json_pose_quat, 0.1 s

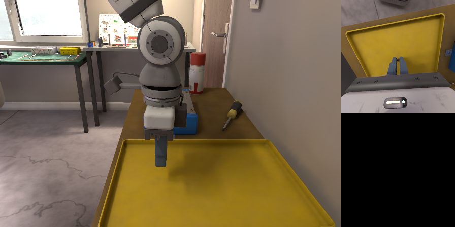R 613 149 57, -1 1 -100, -27 96 1, 7. Camera 754 -218 332, -29 86 -41, 95 32 2
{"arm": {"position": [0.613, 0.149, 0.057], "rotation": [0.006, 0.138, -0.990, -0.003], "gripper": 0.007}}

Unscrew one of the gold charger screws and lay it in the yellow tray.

{"arm": {"position": [0.614, 0.149, 0.042], "rotation": [0.004, 0.130, -0.992, -0.002], "gripper": 0.000}}
